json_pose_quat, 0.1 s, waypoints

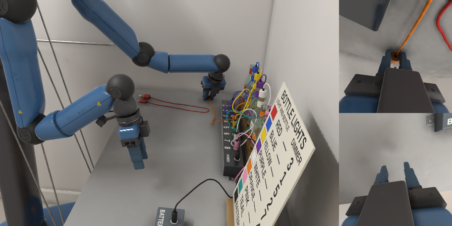R 415 -251 92, 24 0 -97, 0 -100 0, 41. L 597 434 17, -18 46 -87, -93 -36 0, 24. Base. Camera 586 -1146 675, -9 90 -43, 99 12 3
{"right": {"position": [0.415, -0.251, 0.092], "rotation": [0.001, 0.993, -0.001, 0.119], "gripper": 0.041}, "left": {"position": [0.597, 0.434, 0.017], "rotation": [0.146, -0.797, 0.546, 0.213], "gripper": 0.024}, "base": [0.000, 0.000, 0.000]}

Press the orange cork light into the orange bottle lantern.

{"right": {"position": [0.415, -0.251, 0.093]}, "left": {"gripper": 0.000}}
